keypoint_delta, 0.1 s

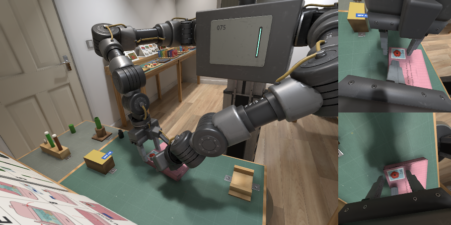R -102 424 497, 13 99 -6, 63 -4 78, 60. L -73 425 460, -48 66 57, 76 0 65, 0. Camera 1265, -4 46 89, 100 8 0

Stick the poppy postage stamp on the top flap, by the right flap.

R500504500500500500500499500 L500506500501503499501504499
